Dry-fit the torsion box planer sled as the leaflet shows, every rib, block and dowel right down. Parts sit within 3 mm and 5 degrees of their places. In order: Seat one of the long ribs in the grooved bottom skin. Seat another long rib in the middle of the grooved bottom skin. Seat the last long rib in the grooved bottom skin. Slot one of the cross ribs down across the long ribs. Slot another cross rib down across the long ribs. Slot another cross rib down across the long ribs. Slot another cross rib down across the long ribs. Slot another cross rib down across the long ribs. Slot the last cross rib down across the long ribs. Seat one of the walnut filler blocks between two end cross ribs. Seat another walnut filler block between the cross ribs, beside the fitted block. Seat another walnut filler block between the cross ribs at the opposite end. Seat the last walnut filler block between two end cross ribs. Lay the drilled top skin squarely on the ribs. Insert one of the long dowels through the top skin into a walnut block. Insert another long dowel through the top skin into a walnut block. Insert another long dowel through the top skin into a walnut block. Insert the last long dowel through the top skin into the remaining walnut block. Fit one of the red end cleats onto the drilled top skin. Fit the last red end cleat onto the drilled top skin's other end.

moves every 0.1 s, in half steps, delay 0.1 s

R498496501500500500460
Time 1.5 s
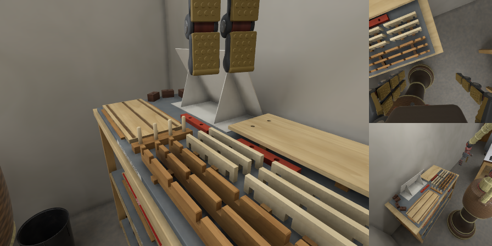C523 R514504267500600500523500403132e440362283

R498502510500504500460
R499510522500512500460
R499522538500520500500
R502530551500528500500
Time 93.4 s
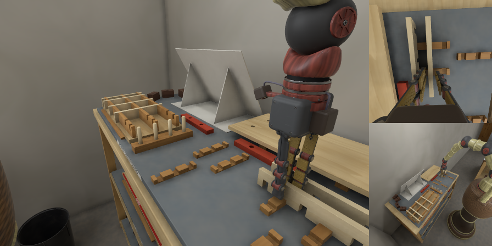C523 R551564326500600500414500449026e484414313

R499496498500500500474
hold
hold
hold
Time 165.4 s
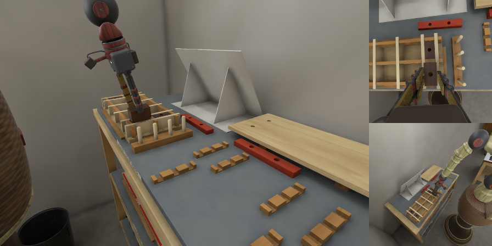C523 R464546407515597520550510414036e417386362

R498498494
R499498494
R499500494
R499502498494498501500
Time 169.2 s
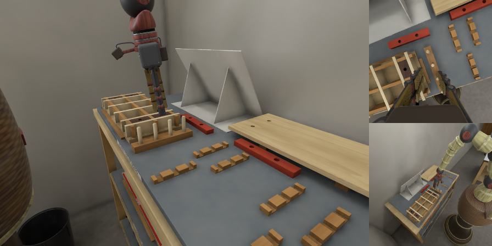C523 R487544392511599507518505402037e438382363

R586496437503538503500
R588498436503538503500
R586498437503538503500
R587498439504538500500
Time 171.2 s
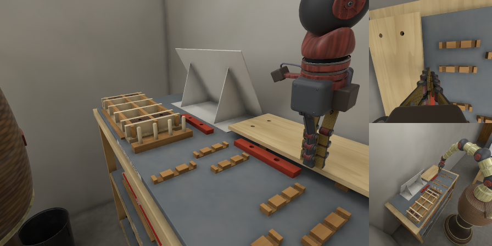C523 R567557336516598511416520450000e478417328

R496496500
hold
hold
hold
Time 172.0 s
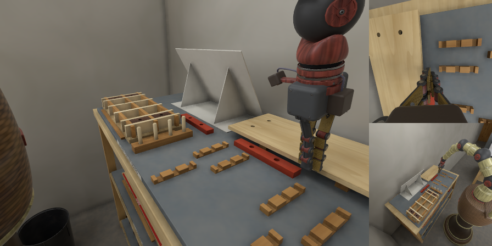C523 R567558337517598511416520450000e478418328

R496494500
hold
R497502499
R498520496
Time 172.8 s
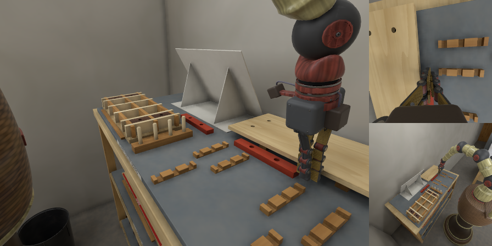C523 R567566337517598511416520450000e479423328

R491504515
R484498518
R480496524
R478496529
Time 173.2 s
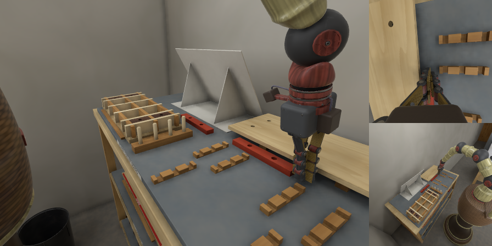C523 R566567340517598510416520450000e480424330

R477496534
R477496534
R476498534
R477494534
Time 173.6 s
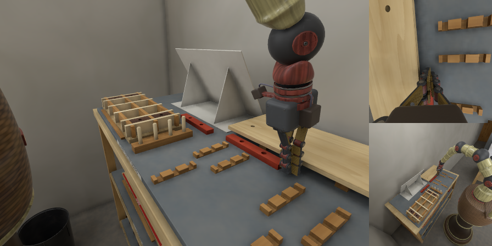C523 R562567347517598510416520450000e478422334

R477494532
R478494529
R482498523
hold
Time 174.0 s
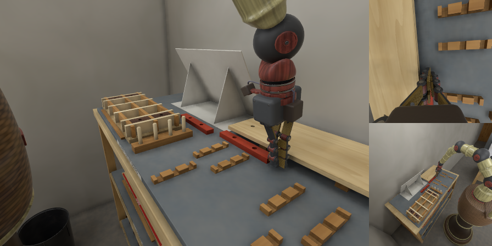C523 R558567353517598510416520450000e477420338

R496496502
hold
hold
hold
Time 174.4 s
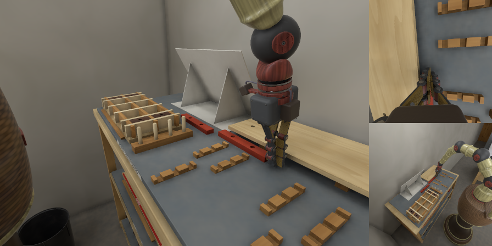C523 R557567354517598511416520450000e476420338

R494474496
R491454493
R492444492
R490456491
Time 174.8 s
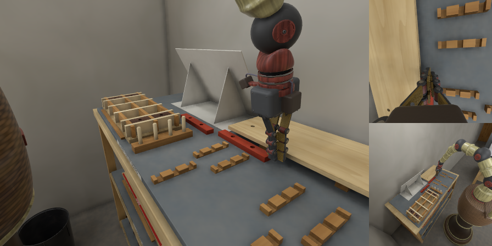C523 R556562353518598511416521450000e475416338

R496472495
hold
hold
hold
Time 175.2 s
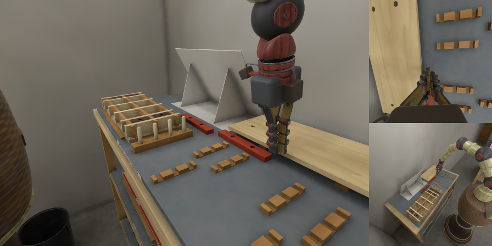C523 R556557352517598511416520450000e473412337

R496496500
R493494499
hold
hold
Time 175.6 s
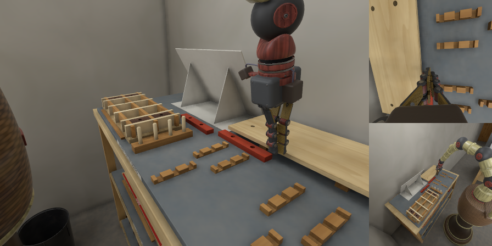C523 R556557352517598511416520450000e473411337

hold
R496492502498500505500
R496486500492498512500
R497480499486496519500
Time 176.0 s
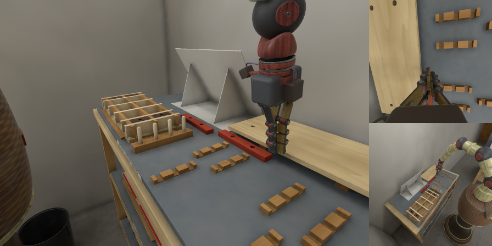C523 R555557352515598510415518450000e473411337

R497478497485490520540
R497480499488480507540
R497488497494472492540
R496492495497468484540
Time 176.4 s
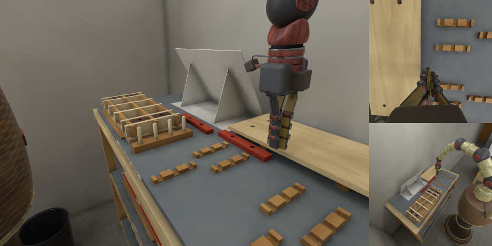C523 R556554352506600501420505440000e475413340

R496494495498466481540
R499496498498466481540
R499498498497466482540
R501494497494466481540
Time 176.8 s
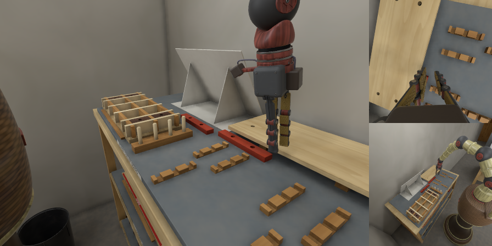C523 R556554351518598503438514423028e472409339

R497496497494466481540
R499494498494468481539
R497494497492468482500
R498494496491468480500
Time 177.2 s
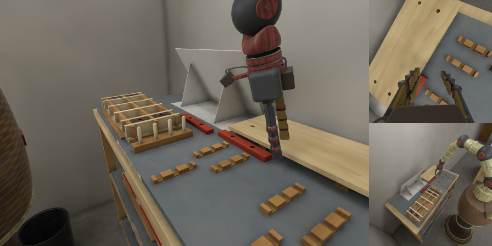C523 R556553351531595505461517409064e469406339

R498496496489468481500
R498496496489470481500
R498496496488470481500
R498494496487470480500
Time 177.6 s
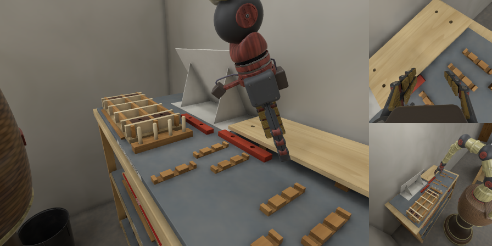C523 R556553350543590506485513402081e467404338

R498494496487470480500
R498494496487472480500
R499494494485472480500
R498496494482472479500
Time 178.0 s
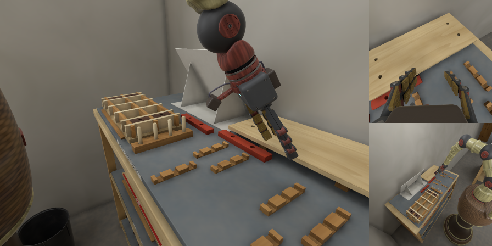C523 R557553350554584508508504400081e466405338

R498496496482474479500
R499496498482474479500
R499494498481474480500
R498496496481474480500
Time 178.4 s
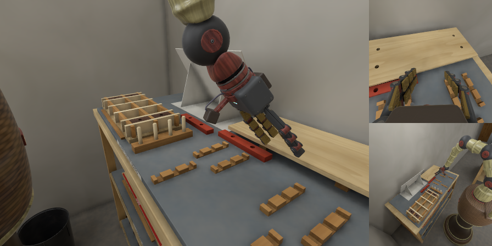C523 R557553349564577509527488404081e465406337

R498494496480474478500
R497496497480474478500
R497496497481474480500
R499496498481474482500
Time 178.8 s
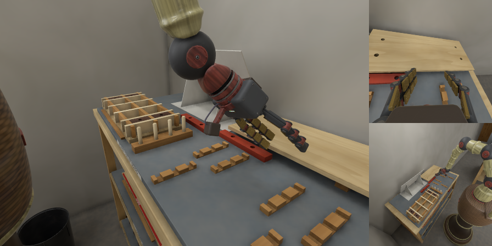C523 R557553348573568511542470414081e465409336

R499496498481474482500
R497494499481472482500
R496494500481472482500
R497494499479474481500
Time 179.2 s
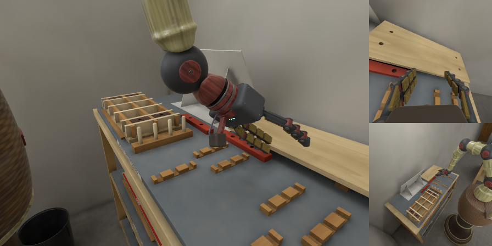C523 R557552348578560517553453429081e465413334

R499496498479474481500
R497496499482474479500
R497496497485476476500
R497494497483476475500
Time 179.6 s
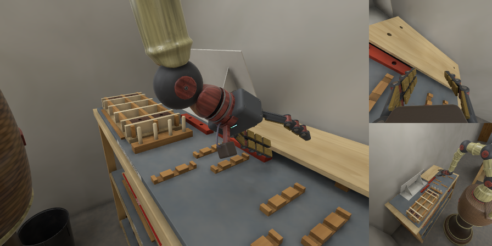C523 R558552348582552524556436448081e466417330

R497494499481476476500
R499494498481476476500
R497496499483478475500
R497496499483478475500
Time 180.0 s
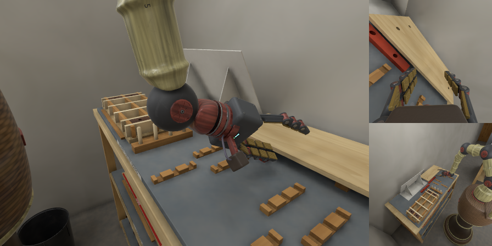C523 R558552347585541532551420467081e467423326

R497494497481480476500
R497494497480480474500
R497494499481480471500
R497496499481480471500
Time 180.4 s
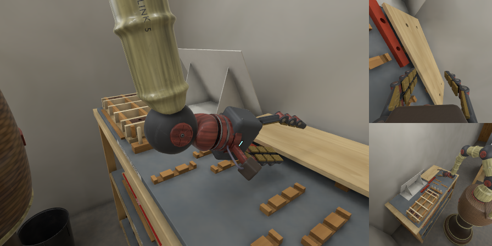C523 R558552347586531540539409487081e468429322

R497496499482482473500
R498498496484484472500
R497504497484486474500
R496518500490490482500
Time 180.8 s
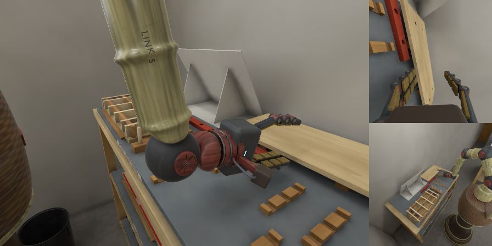C523 R558552347586519548520402503081e469437317

R496524500495494489500
R497516499
R498502501
hold
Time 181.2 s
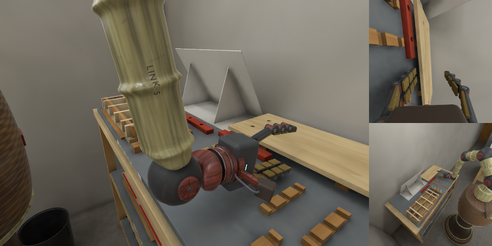C523 R558556346585515551513401507081e470446315

hold
hold
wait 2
R500496500
hold
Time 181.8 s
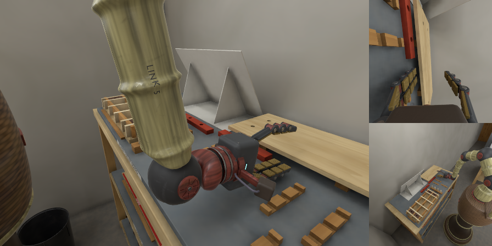C523 R558556347585515551513401507081e470446315

hold
hold
R513500505
R529504512498500501500
R535504515
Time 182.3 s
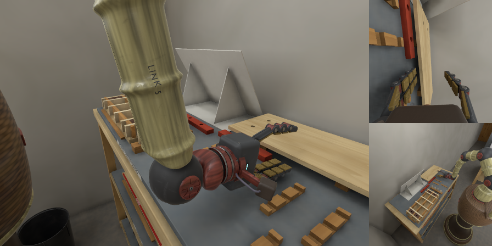C523 R559557347585515551513401507081e470446316

R528504514
R521500513
R519498514
R516500513
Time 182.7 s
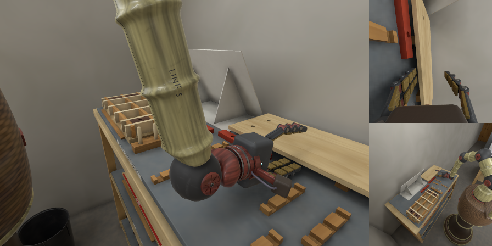C523 R566558350585516551514401508081e472449318

R518500512
R518498512
R516498511497500499500
R508498508
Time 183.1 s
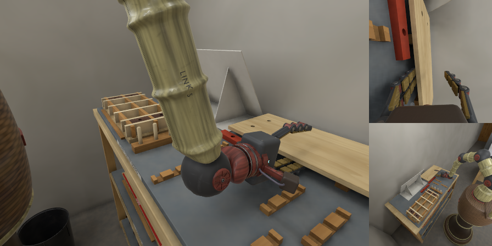C523 R571559353585516551514401508081e473451320

hold
hold
R496496500500500500460
R497496499500500500460
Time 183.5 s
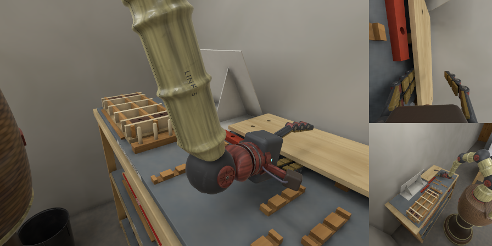C523 R572559354585516550514401509081e473451321

R497496499500500500460
hold
R496496502500500500460
R498494501502500499460
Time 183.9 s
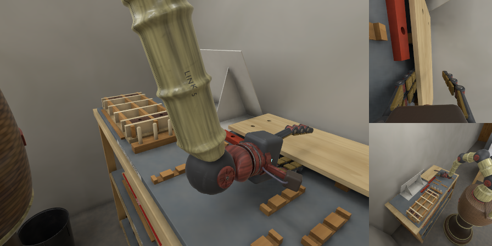C523 R572560353585517550514401509065e473451321

R498492501502500499460
R498492501499500498460
R498494501499500498460
R498494501500500500465
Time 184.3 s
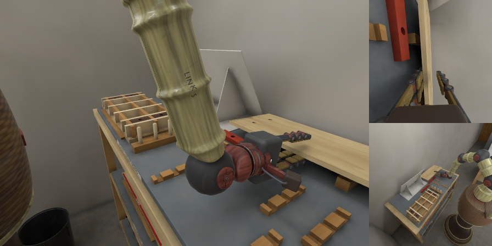C523 R572559354585516550513401509030e473451321

hold
hold
hold
hold
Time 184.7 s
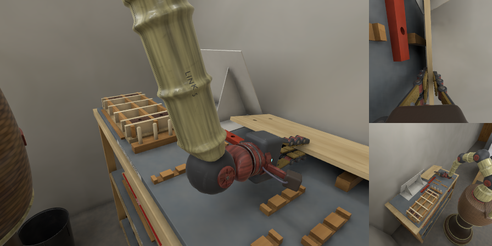C523 R572560354585516550514401509012e473451321

hold
hold
R492476492501500497500
R488456488502500495500
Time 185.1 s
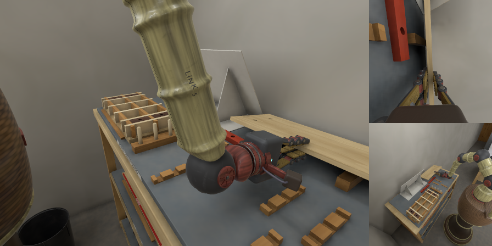C523 R572559354585516550514401509011e473451321

R487440486505500491500
R486436487506500489500
R474442481506500489500
R462452473
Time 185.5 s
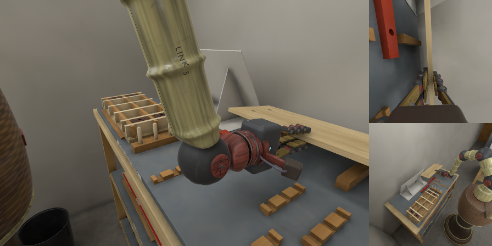C523 R569550351585514550511401507012e472444319

R443468464505500491500
R428480455505500491500
R420490450505500491500
R420490450506500493500
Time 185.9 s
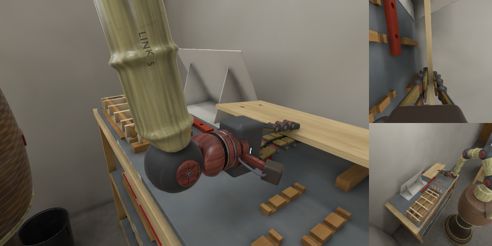C523 R556545342585510551508401506012e468438313

R419490454506502493500
R419488459505502491500
R413490470
R410490482504500494500
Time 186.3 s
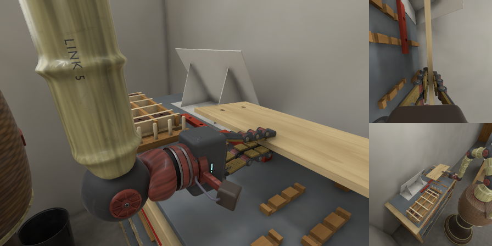C523 R539544333586507551505400504012e463437304

R410492504504500494500
R413492526
R422492551504500494500
R433492566
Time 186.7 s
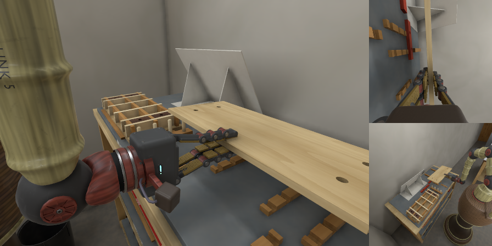C523 R521544335586505550504400504012e458436301

R442494577
R447494579
R447494579
R447494579503496497500
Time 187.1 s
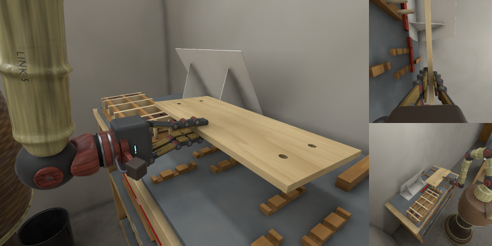C523 R510544351587505549504400503012e458437314

R449492579
R449492579504494494500
R447494579
R447496579503496497500
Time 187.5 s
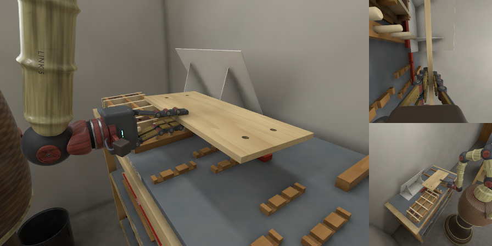C523 R499543368586504550503400502012e456438333

R450494580
R450492580
R447494579
R447494579
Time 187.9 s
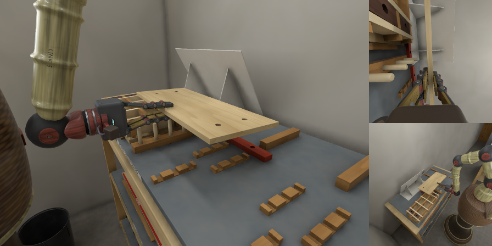C523 R489544385587504550504400502012e449439356

R450494580
R450494580
R446494578
R443494575
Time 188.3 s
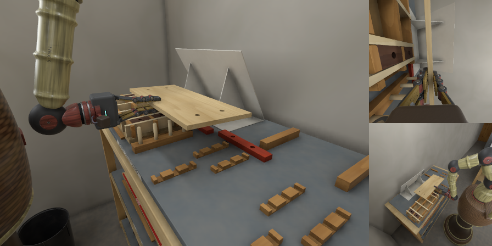C523 R479544402587504550504400502012e434439379

R439494570
R434492565504496494500
R426494560
R418496557504494494500
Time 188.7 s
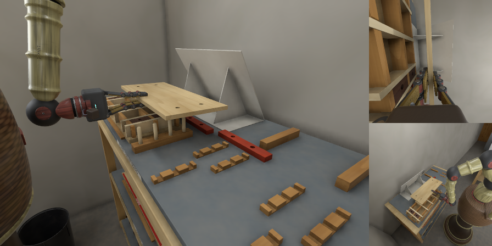C523 R465543417587503549503400501012e414438395

R413496551
R411494547504496494500
R411494545
R410496543504496494500e398516542
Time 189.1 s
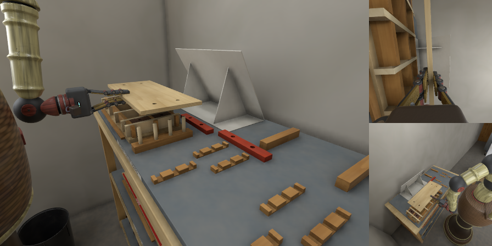C523 R447544428587502550502400500012e391439404

R417504540
R428514535502496495500
R451526523502496495500
R472536510
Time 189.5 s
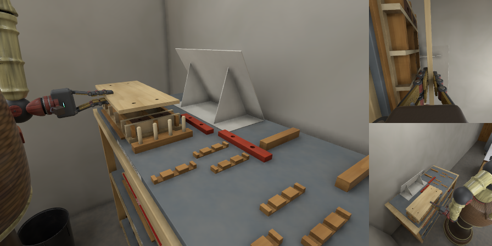C523 R430547437586500550500400500012e370442410

R489540500
R497534499
R501516497
hold
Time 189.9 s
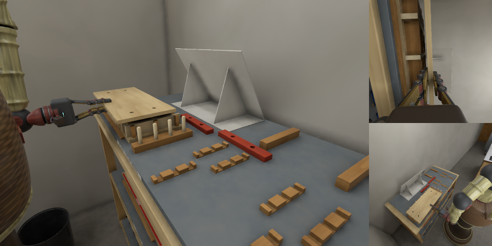C523 R427555437586500551500400500012e366451410

R499494498
R499494498
hold
R499492498504500494500
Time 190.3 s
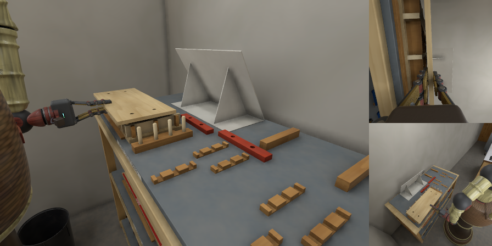C523 R427556437586500552500400500012e366452411

hold
hold
hold
R501494497503502497500
R502498499
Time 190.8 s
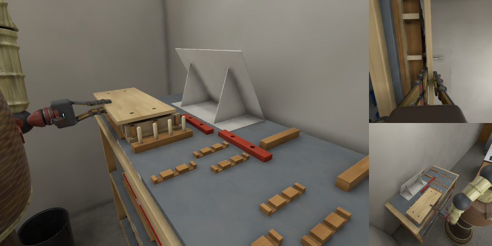C523 R427555438586499552499400500012e366452411

R501502502504500494500
R501506502
R503508501503500497500
R501506502502500499500
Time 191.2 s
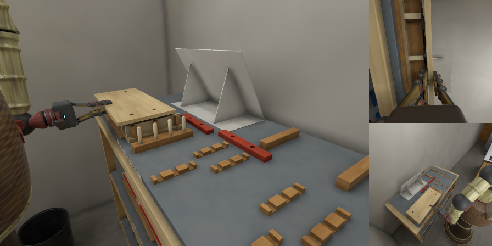C523 R427557438586498551498400499012e366455411

R499506498500500500500
R498502496500500500500
hold
R500498496
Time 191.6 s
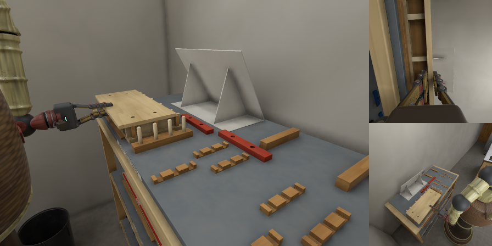C523 R427559439586499551500400499012e366456411

hold
hold
R501498497499500503512
hold
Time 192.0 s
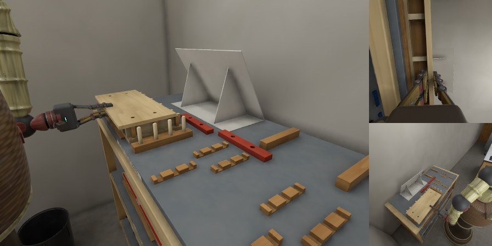C523 R427559439586499551499400499011e366456411

hold
hold
hold
hold
